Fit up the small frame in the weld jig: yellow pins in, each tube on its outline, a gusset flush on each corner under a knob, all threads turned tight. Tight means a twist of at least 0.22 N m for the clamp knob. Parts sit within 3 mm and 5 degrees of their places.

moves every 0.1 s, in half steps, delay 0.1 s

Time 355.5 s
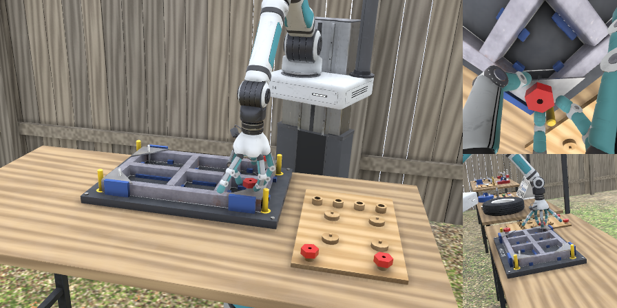C520 R513628542499600500597501474049t500467647i613463629m519526647r480527646l387463629e538489606

R500496503498398499500
R499496504498398499500
R499498504500398500500
R499498502500398500500
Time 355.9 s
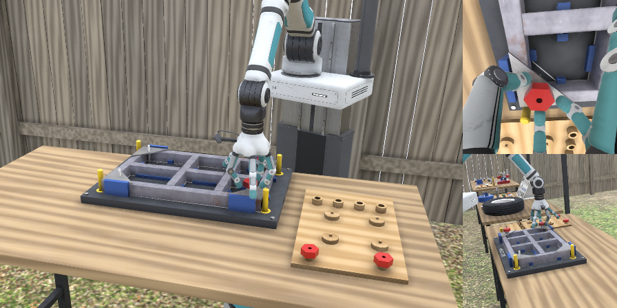C520 R513628543500600500582500557049t500467647i613463629m519526647r480527646l387463629e538489606

R499498502500408500500
R500498503500446500500
R500498503
hold
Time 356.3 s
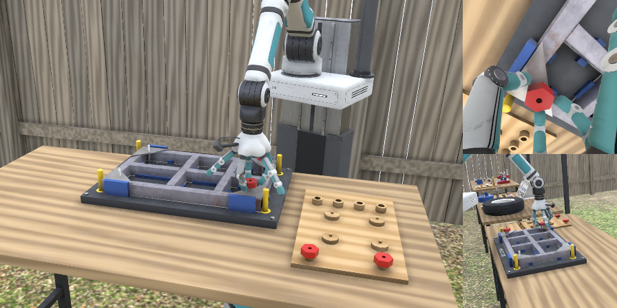C520 R513628542500600500550500587049t500467647i613463629m519526647r480527646l387463629e538489606

hold
Rt500503500m499498500r501499500
R499498504500502500500t500506500m497496500r503496500
R500498503500504500500m497496500r505494500
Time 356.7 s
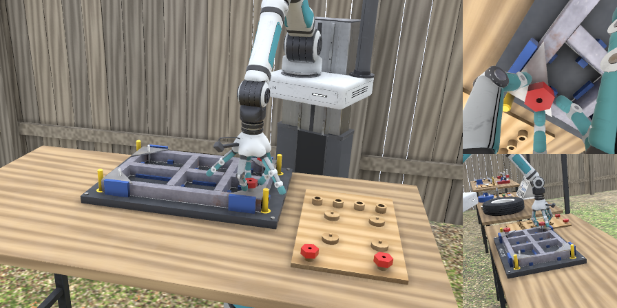C520 R513628542500600500551500586046t500470647i613463629m518525647r481526646l387463629e538489606

R499498502500508500500t500506500m497496500
R499498502500520500500t500501500m497496500
R499498504500536500500m497496500r503496500
R499498504500564500500t500508497i499500501m497496498r503495498l501500501
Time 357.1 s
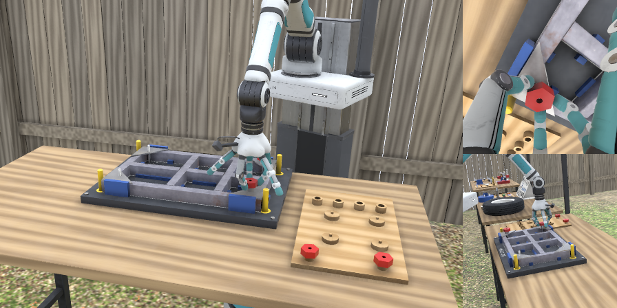C520 R513628543500600500564500577036t500473647i613463629m515520647r486522647l387463629e538489606

R499498502500588500500t500521489i495502504m491488492r509486492l504501504
R500498500499600502500t500530481i494502505m486481485r514478484l506502505
R499498502499602502500t500527482i494502505l506502505
R499496502500602500500t500526483i494502505m487482487l506502505
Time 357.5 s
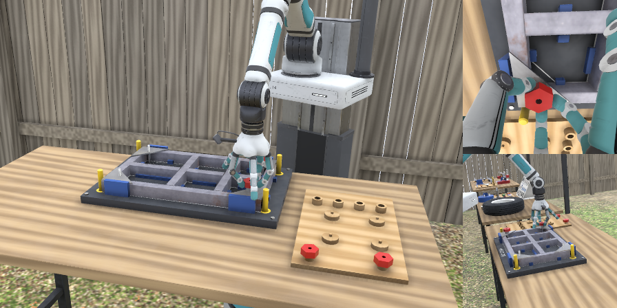C520 R513628543500600500599500516031t500477646i607465634m514518645r488522646l393465634e538490606

R499496502500602500500t500527482i494502505m486482486r513476484l506502505
R499496502500602500500t500529481i494502504m485481485r514475483l506502504
R499496502499602502500i494502504m484480485l506502504
R499496502499602502500i494502504l506502504
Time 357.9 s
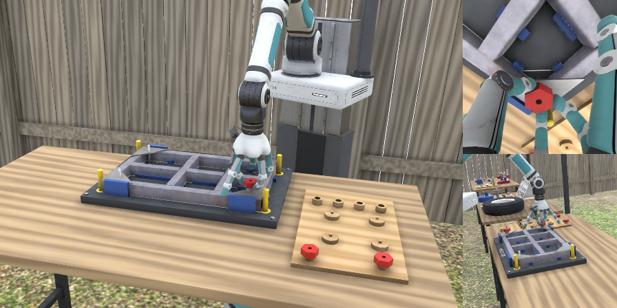C520 R513628543500600500582500442031t500477645i600468639m513518645r488522646l400467639e538490606

R498496503500602500500i493502504r514474483l507502504
R496496502500602500500i493502504l507502504
R496496502500602500500
R498496503500602500500i496501502m484481485r513474483l505502502
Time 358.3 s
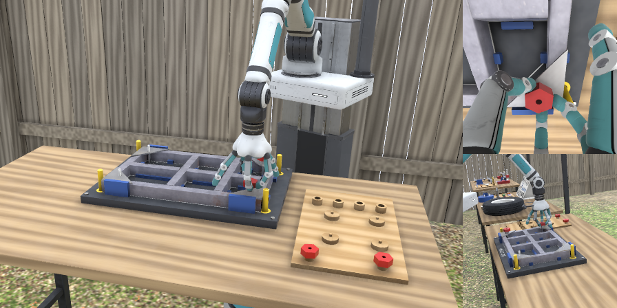C520 R513628542500600500518500402031t500477645i593470644m514518645r488522646l407469643e538490606

R497496505500602500500
R497496505500602500500
R497496505500602500500i498501501l501500501
R497496505500602500500
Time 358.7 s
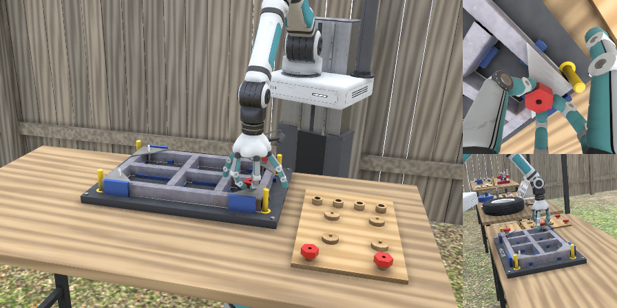C520 R513628542500600500444500417031t500477645i590470645m514518645r488522646l410471645e538490606

R498496506500602500500
R497496508500602500500
R497496508501602498500
R498496506501604498500
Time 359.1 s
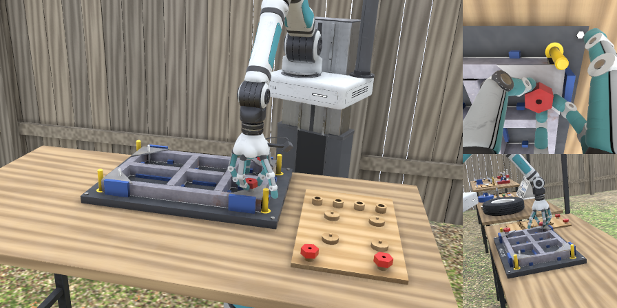C520 R513628542500600500402500481031t500477646i589471645m514518645r488522646l411471645e538490606

R500496507500604500500
R500496507500602500500m483482485r513474482
R500496507501602498500
R500496507501602498500
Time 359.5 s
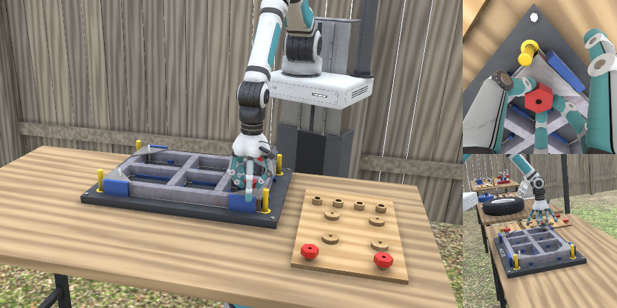C520 R512628542500600499417501556031t500477646i589471645m513518645r487521646l411471645e538490606

R501496508502602501500
R503496507502602501500
R503496507500602500500
R503496507500602500500
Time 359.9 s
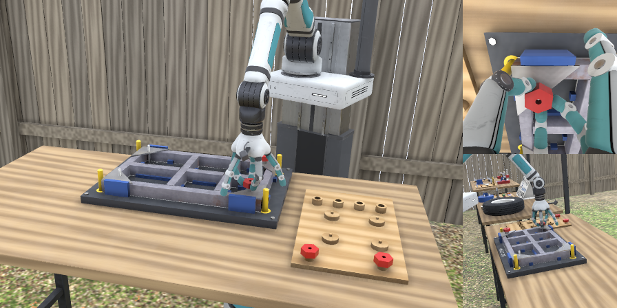C520 R512629542500600500480500598031t500477646i589471645m513518645r487521646l411471645e538490606

R504496505500592500500
R502496504500554500500
hold
R502496504500502500500
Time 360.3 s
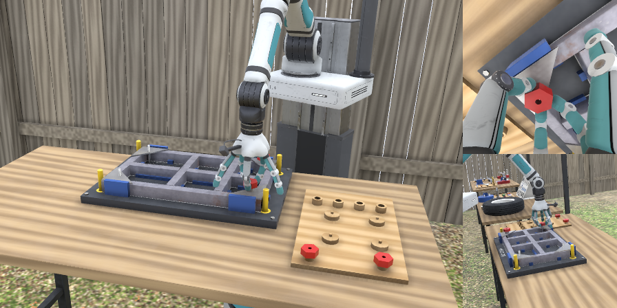C520 R512629542500600500524501597031t500477646i589471645m512518645r487521646l411471645e538490606

hold
hold
R503496502500494500500t500521488m488487491r511481489
R503496502500488500500t500507497m496496498r503494497
R502496504501476498500t500499500m501500500r500501500
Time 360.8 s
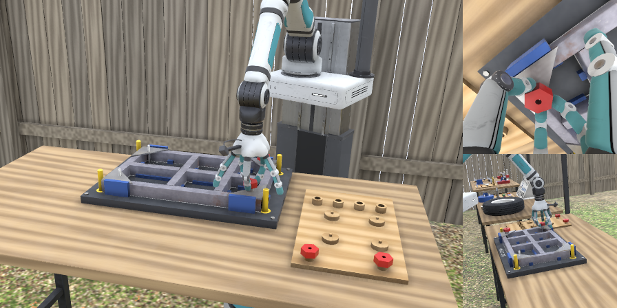C520 R512629542499600500522501598031t500477646i589471645m512519645r487521646l411471645e538490606

R502496504501460498500
R503498502500432500500t500500499m500500499r500500499
R502498504500408500500t500500499m500501499r500500499
R500498503500400500500t500498499m501502499r498503500
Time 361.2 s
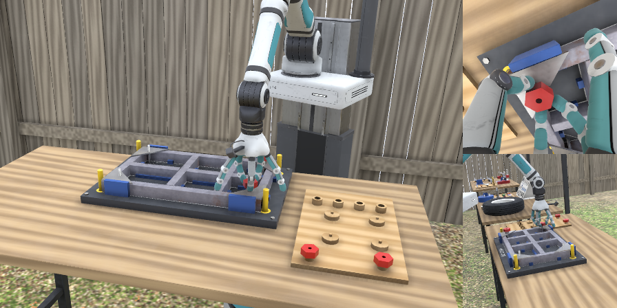C520 R513628542500600500482500598036t500474646i589471645m514521646r486523646l411471645e538490606

R499498504498398499500t500494500i509497495m504505500r496504501l491497495
R499498504498398499500t500493500i513496492m505505501r496504501l487496492
R499496504500398500500i516495490r497502501l485495491
R499498502500398500500t500498500i513496491m502502501r498501500l486496490
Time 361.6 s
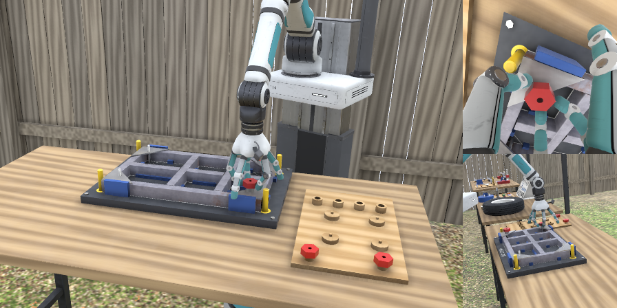C520 R513628543500600500418500558047t500467646i598468640m518525645r483526646l402468640e538489606

R499498502500398500500i510497492m501501501l489497491
R500498503500400500500t500501501i507498494l495499496
R500498503500400500500i505498496r499500500l498499498
R500498503500398500500l497499498
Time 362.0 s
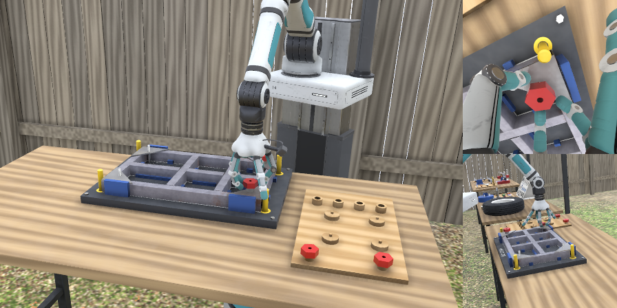C520 R513628542500600500401500484050t500467647i611464631m519527647r481527646l392465634e538490606

R499498502500398500500l496499496
R499498502500398500500l496499496
R500498503500398500500l496499497
R500498503500398500500l498499498
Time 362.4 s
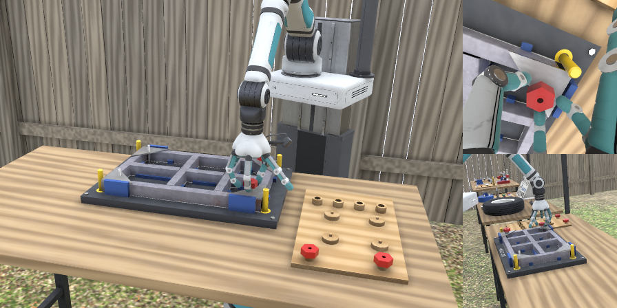C520 R513628542500600500441500419049t500467647i613463629m519527647r481526646l389464630e538490606

R499498504500400500500
R498498503501400498500
R499498502500398500500l498499497
R500498503500398500500
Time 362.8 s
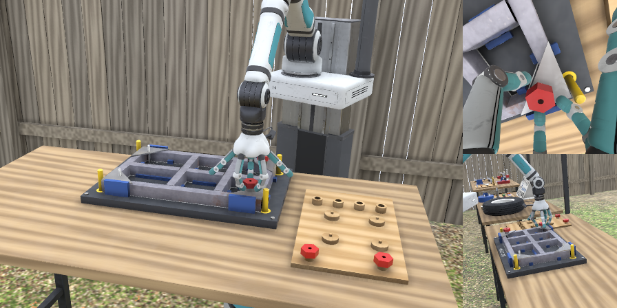C520 R513628542500600501514501401049t500467647i613463629m519527647r481526646l390464632e538490606

R500498503500398500500l498499498
R500498503498398499500
R500498503500398500500
R499496504500400500500l496499496
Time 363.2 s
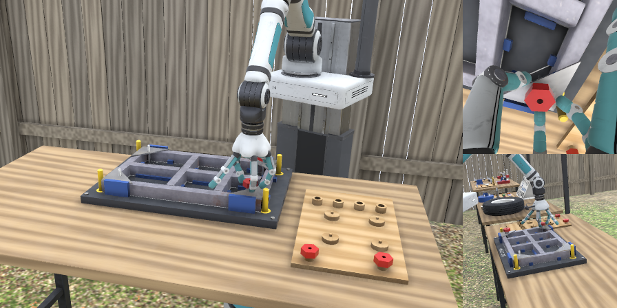C520 R513628542500600500585500447049t500467647i613463629m519527647r481526646l390464632e538490606

R499498502500400500500
R499498502500398500500
R500498503500398500500
R500498503498398499500
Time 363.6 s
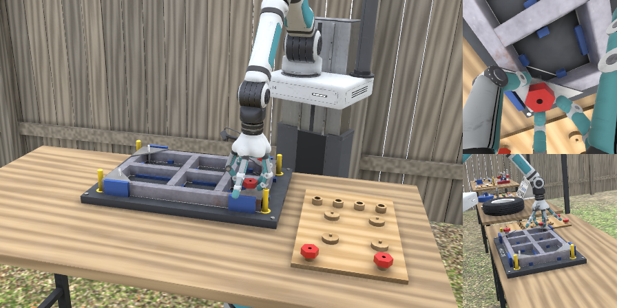C520 R513628542500600500599500512049t500467647i613463629m519527647r481526646l389464631e538490606

R499498504498398499500
R498498503500398500500
R499498502500408500500
R500498503500446500500
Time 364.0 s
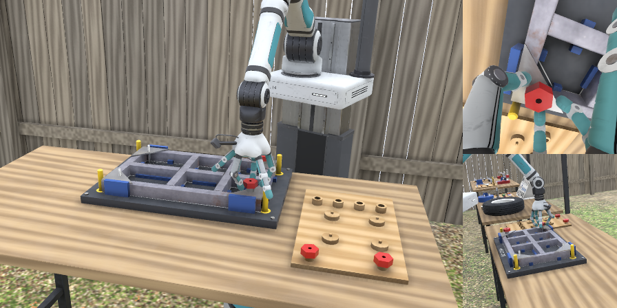C520 R513628542500600500563500578049t500467647i613463629m519527647r481526646l389464631e538490606

hold
hold
Rt500501500l498499498
Rt500505500m498497500r502498500
R499498502500502500500t500506500m496494500r504495500
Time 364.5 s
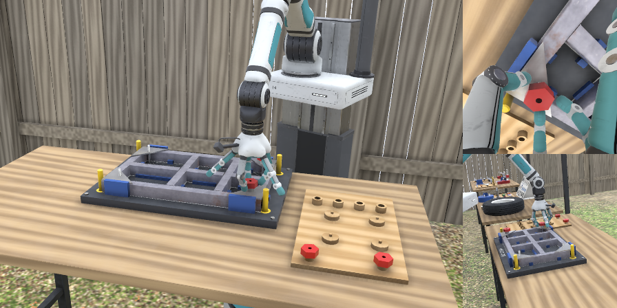C520 R513628543500600500550500586049t500468647i613463629m519526647r481526646l389464631e538490606

R500498503500504500500t500506500m497496500r506492500
R500498503498508499500t500506500m497496500r503496500
R500498503498520499500t500501499m497496500r503496500
R499498504500536500500t500510495i499500501m495494497r504494497l499500499
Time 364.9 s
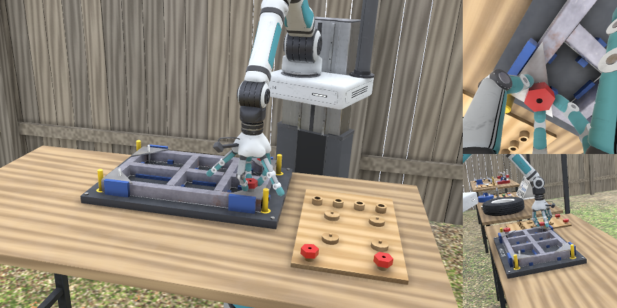C520 R513628542500600500555500584037t500473648i613463629m516521647r485521647l389464631e538489606

R499498504500564500500t500521488i497501503m490486491r510485491l502501501
R499498502500588500500t500530481i494502506m486480485r514478484l505502504
R500496503500600500500t500529481i493503506m486481485r514477483l506502505
R500496503500602500500t500529481i493502506m485481485r514476483l505502504
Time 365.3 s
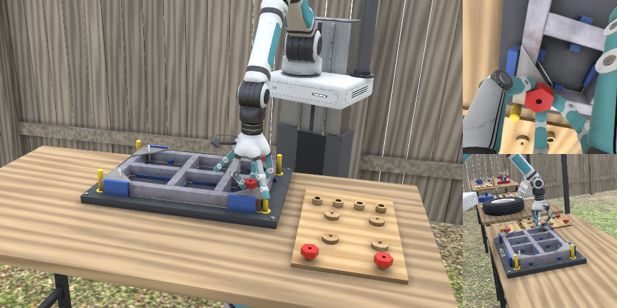C520 R513629543500600500590500544031t500476645i609465633m513518645r488521646l395466636e538490606

R499496502500602500500i494502505
R499496502500602500500i494502505r513475483l501500501
R499496502500602500500i496501503
R499496502500602500500
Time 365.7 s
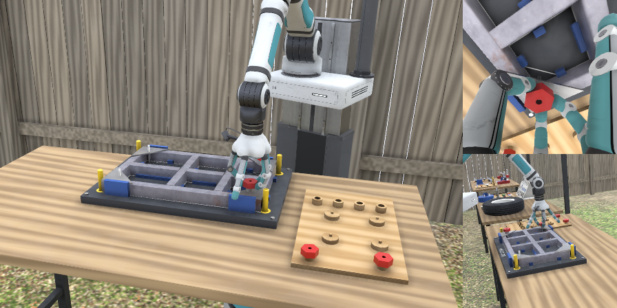C520 R513629543500600500595500468030t500477645i601467639m513518645r488521646l400468640e538490606

R499496502500602500500
R498496503500602500500
R498496503500602500500
R498496503500602500500
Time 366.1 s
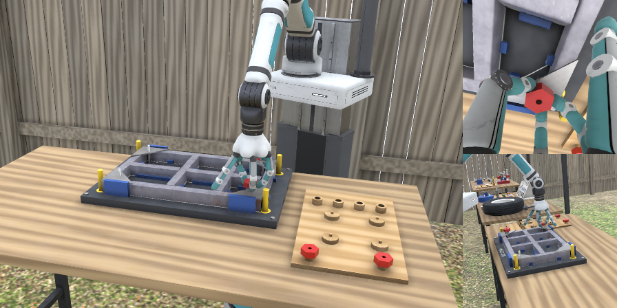C520 R513629542500600500545500411030t500477645i600467640m513518645r488521646l400467640e538490606

R498496503500602500500r512474482l501501501
R497496505500602500500
R497496505501602498500
R497496505501602498500
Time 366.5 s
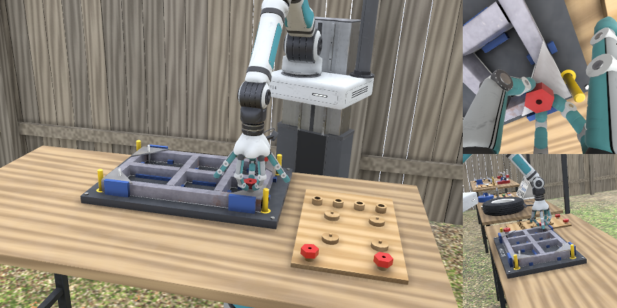C520 R513629542500600500470500405030t500477645i600467640m513518645r488521646l400468640e538490605

R498496506500602500500
R498496506500602500500
R498496506500602500500
R498496506500604500500m484482486r511473482
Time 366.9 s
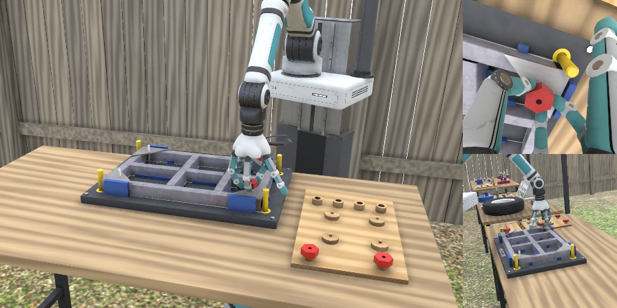C520 R513629542500600500407500462030t500476645i600467640m514518645r488520645l401468640e538490606

R500496507500604500500
R500496507500602500500
R500496507500602500500
R500496507501602498500
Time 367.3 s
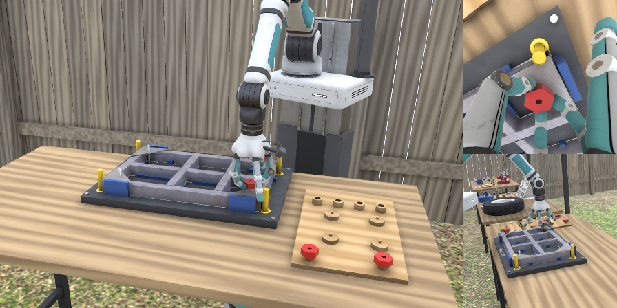C520 R513629542500600499408500539030t500476645i600467640m513518645r487520645l401468640e538490606

R500496507501602498500
R501496506500602500500
R503496507502602501500
R503496507502602501500
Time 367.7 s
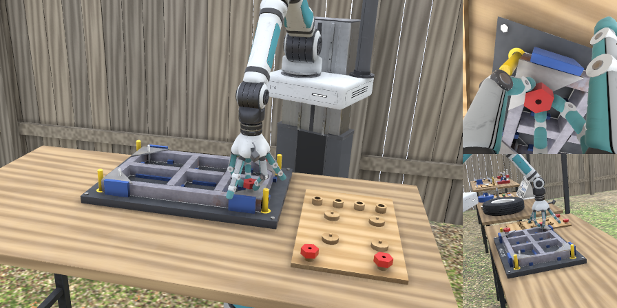C520 R512629542500600499453501588030t500476645i600467640m513518645r487520646l401468640e538490606

R502496504500602500500
R502496504500592500500
R502496504500554500500m485482486r511472481
R502496504500518500500
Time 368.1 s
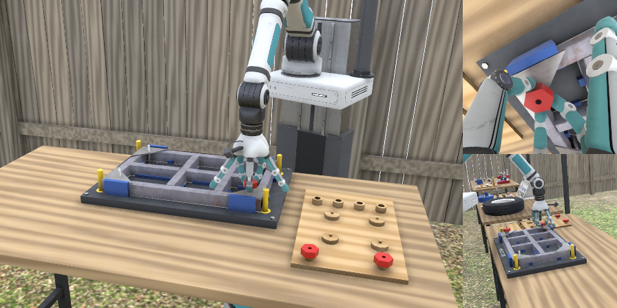C520 R512629542500600500521500598030t500476645i600467640m512518645r487520646l401468640e538490606

hold
hold
R500498503500500500500
hold
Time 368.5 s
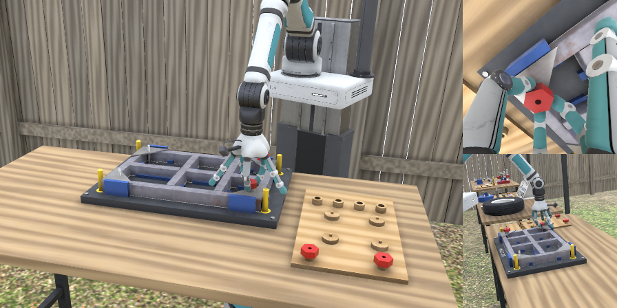C520 R512629542500600500524500597030t500476645i600467640m512518645r486520646l401468640e538490606

hold
hold
R503496502500494500500t500524486m489485490r512478485
R503496502500488500500t500509496m496494497r504491496
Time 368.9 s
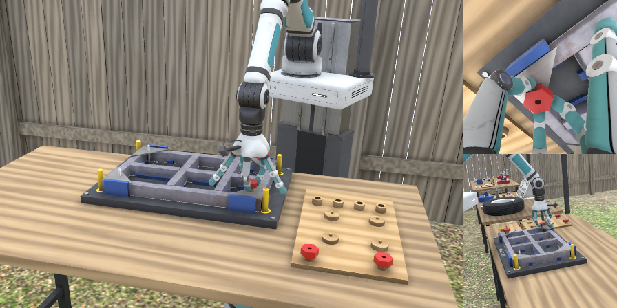C520 R512629542500600500524500597030t500476645i600467640m511518645r485519646l401468640e538490606

R503496502500476500500t500499500m501500500r501500500
R503496502500458500500r500501500
R503496502501432498500m500500499
R503498502501408498500t500500499m500500499r499500499
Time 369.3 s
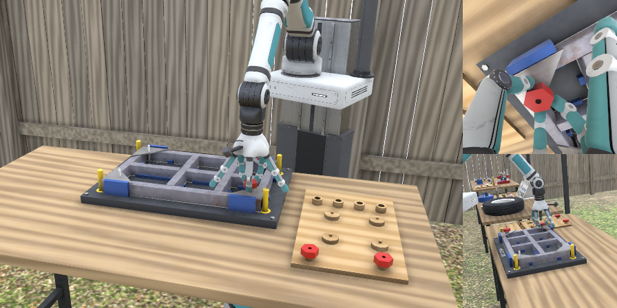C520 R513629542500600500492500600035t500473646i600467640m513520646r485521646l401468640e538490606

R502498504500398500500t500499499m500501499r498501499
R501498506498398499500t500495500i504499497m503505500r496504500l496499497
R499498504498398499500t500494500i506498495m505506501r496505501l492497493
R499498502500398500500i508498493m506506501
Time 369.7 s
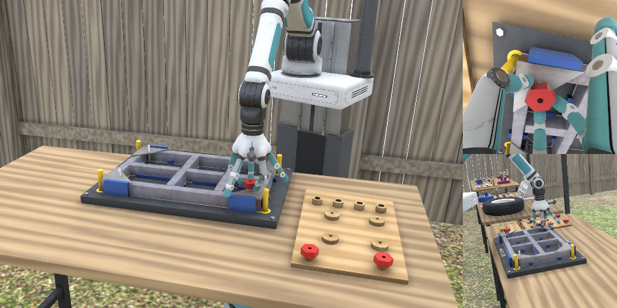C520 R513629543500600500431500573042t500470646i601467639m515523645r483523646l400468640e538490606

R499498502500398500500t500498501i506498495m504503501l494498495
R499498502500398500500i506498495m502501501l490497492
R498498503500398500500i504499496l489496491
R500498503500398500500i504499496m500499500l491497492
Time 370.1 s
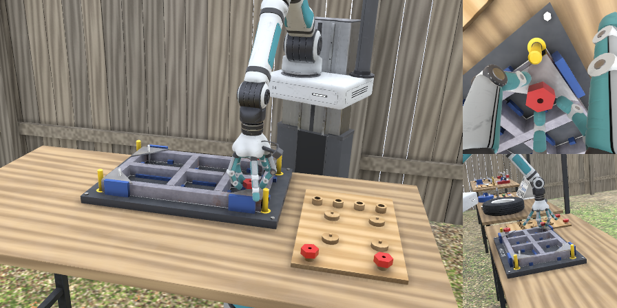C520 R513629542500600500400500503050t500467647i605466636m520527647r481526646l394466635e538490606

R500498503500400500500l496499496
R500498503500400500500l498499498
R500496503500398500500i505498496
R500496503500398500500
